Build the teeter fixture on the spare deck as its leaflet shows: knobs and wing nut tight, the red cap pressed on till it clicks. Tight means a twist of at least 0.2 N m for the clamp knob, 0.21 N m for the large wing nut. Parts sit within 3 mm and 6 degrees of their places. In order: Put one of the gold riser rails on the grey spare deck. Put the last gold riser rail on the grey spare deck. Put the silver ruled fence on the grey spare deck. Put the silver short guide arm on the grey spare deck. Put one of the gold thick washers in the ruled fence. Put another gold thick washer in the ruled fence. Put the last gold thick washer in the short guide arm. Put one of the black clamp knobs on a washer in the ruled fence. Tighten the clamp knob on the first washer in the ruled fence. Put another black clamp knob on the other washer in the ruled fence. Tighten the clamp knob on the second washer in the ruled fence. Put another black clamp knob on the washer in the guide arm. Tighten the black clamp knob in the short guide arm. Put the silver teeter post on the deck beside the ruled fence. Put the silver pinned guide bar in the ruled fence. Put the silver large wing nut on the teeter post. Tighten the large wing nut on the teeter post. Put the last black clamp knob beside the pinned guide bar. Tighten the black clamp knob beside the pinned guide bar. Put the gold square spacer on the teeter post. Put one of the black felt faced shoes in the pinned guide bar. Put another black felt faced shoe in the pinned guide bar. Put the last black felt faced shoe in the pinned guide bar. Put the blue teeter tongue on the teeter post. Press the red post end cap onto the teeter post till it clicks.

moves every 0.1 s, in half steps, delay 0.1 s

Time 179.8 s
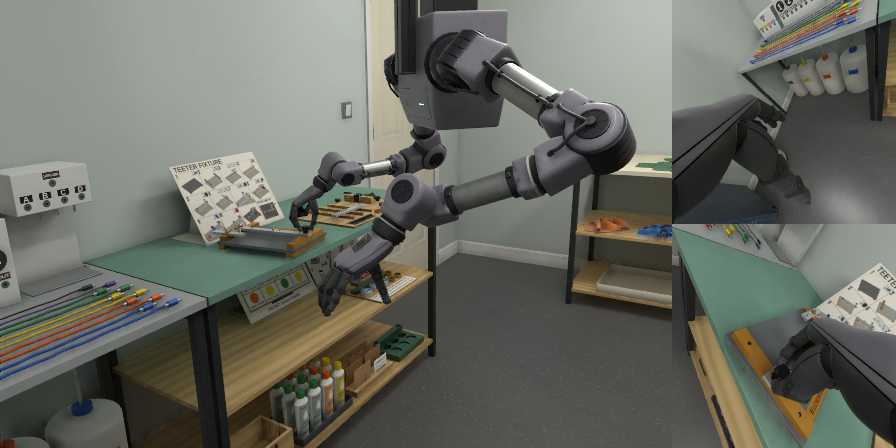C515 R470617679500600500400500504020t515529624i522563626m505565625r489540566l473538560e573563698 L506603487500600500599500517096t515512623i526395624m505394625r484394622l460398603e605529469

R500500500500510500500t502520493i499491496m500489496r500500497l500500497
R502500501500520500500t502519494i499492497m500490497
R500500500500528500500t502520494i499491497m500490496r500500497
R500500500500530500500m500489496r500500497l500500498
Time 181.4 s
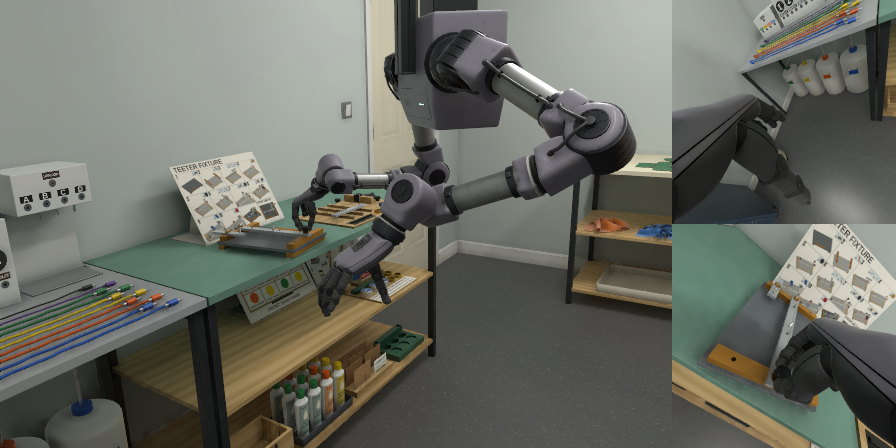C515 R469617678500600500417500556016t512531623i522560625m505564625r488542556l472540551e571575674 L506603486500600500599500517096t515512623i526395624m505394625r484394622l460398603e605529469

R504500502500510500500
R504500502500512500500
R501500503500512500500t510528489r500501499l500501500
R501500503501510498500
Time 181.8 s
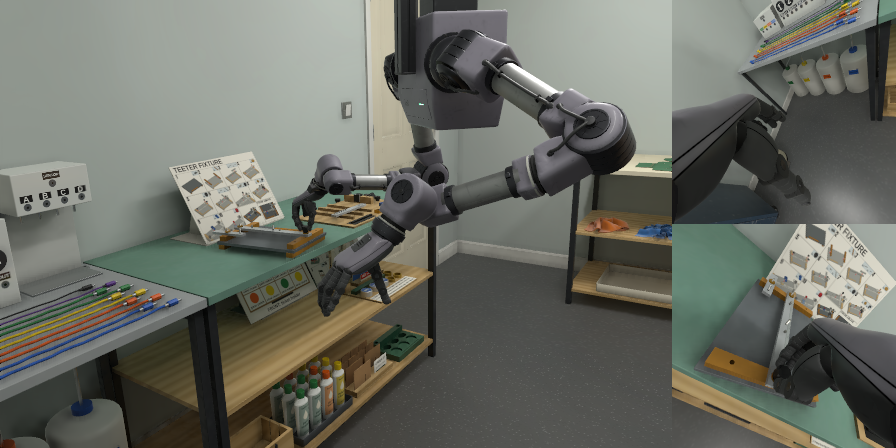C515 R469617678500600500421500562016t512531623i522560625m505564625r488542556l472540551e570576672 L506603486500600500599500517096t515512623i526395624m505394625r484394622l460398603e605529469

R504500502501508498500
hold
Rt511528489
R502500501500500500500
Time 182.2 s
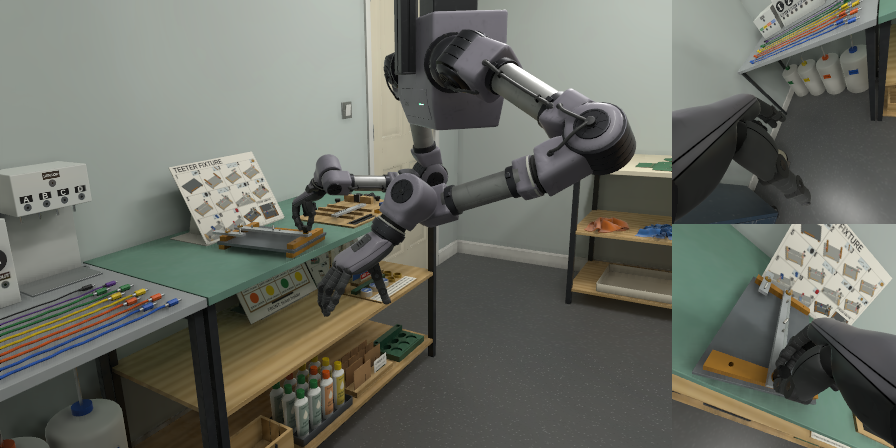C515 R469617678500600500424500565016t512531623i522560625m505564625r488543555l472541551e570577670 L506603486500600500599500517096t515512623i526395624m505394625r484394622l460398603e605529469

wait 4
Rt507518494i499493497m500489495
Rt501503499i500499499m500498499
Rt500499500i500501500m500501500
hold
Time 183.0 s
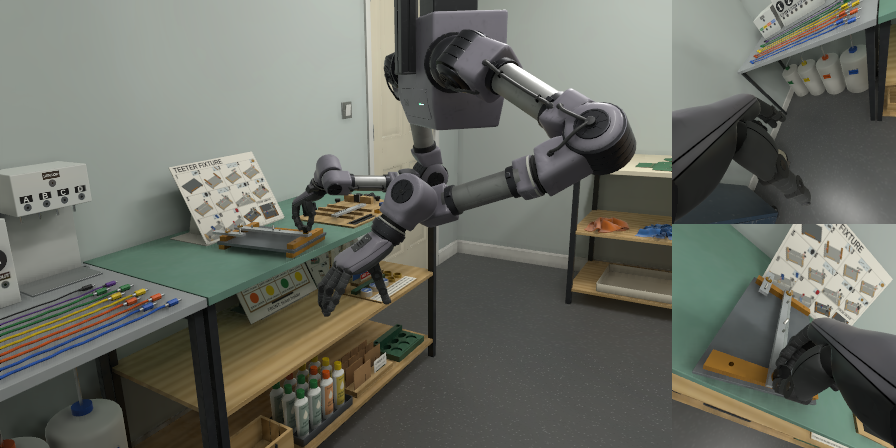C515 R469617678500600500423500564018t513530624i522561625m505565626r488543555l472541551e570577670 L506603486500600500599500517096t515512623i526395624m505394625r484394622l460398603e605529469

Rt500499500i500501500
Ri500501500m500500499
Rt501496500i500504500m500503500
Ri501506500m500505499r500498504l500498503
Rt502497500i501507500m500504500r500499505l500499504
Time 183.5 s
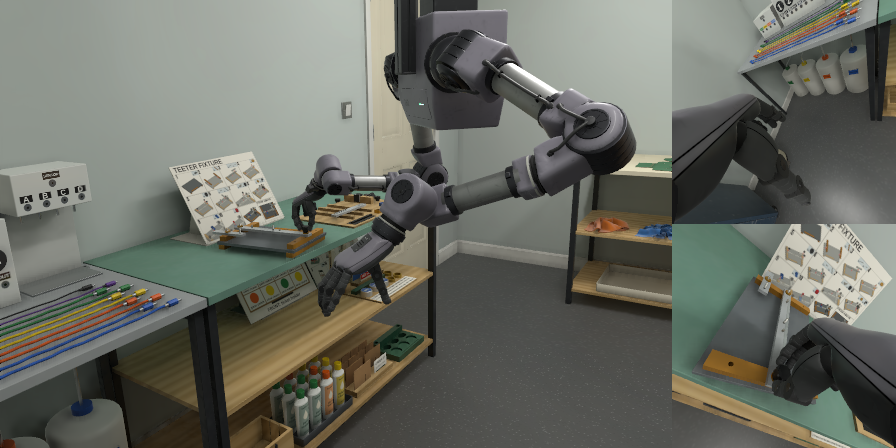C515 R469617678500600500424500565024t513527624i522565625m505567625r488543555l472541551e570577670 L506603487500600500599500517096t515512623i526395624m505394625r484394622l460398603e605529469

Ri500504500m500501500r500499505l500499504
Ri500501500m500499500r500499506l500499505
Ri500499500r500499505
Rt500500501m500499500r500499504l500499504
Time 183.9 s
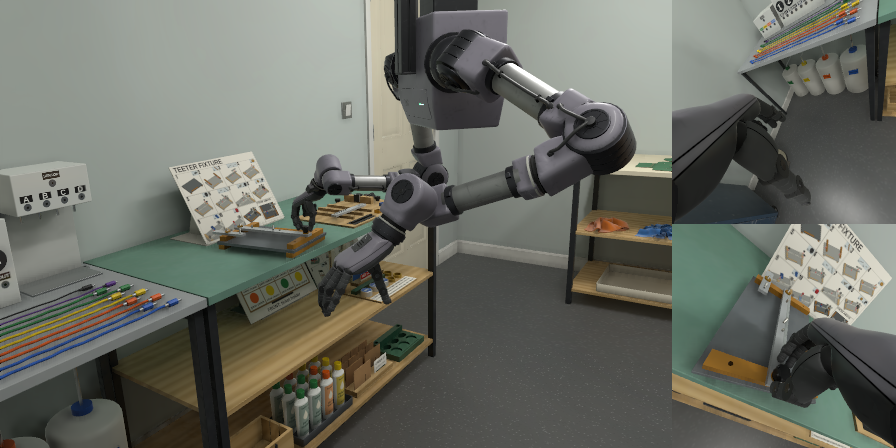C515 R470617678500600500424500565029t515525624i523570625m505570625r489541562l473539556e570577670 L506603487500600500599500517096t515512623i526395624m505394625r484394622l460398603e605529469

Rr500499503l500499502
hold
R493492495500496500500t500499500i500501500m500501500
R475472482500484500500
R453460468500468500500
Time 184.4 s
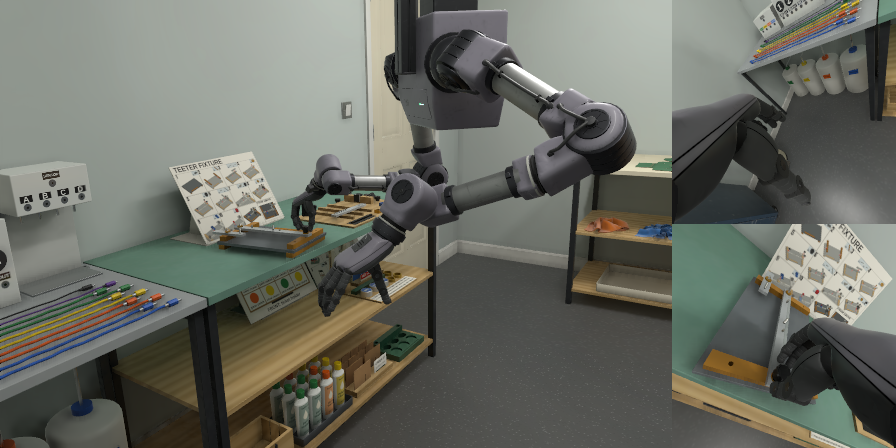C515 R469616678500600500423500564029t515525625i522569625m505569625r489540566l473537559e569577670 L506603487500600500599500517096t515512623i526395624m505394625r484394622l460398603e605529469

R430468456500452500500
R421484452500440500500
R424494460500432500500
R438498477500430500500
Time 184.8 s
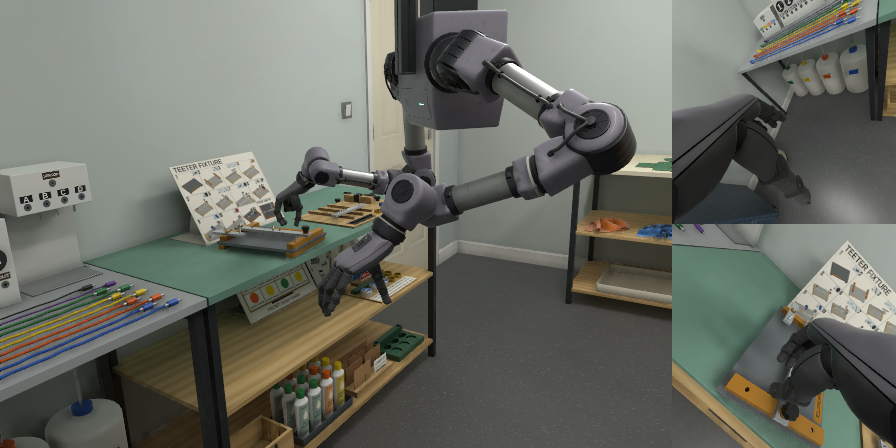C515 R456610670501600501407500536031t515524624i523570625m505570625r489540566l473537559e558580668 L506603486500600500599500517096t515512623i526395624m505394625r484394622l460398603e605529469

R459498499497430501500
R475500517497428501500
R492500538497430501500
R508500556498430499500
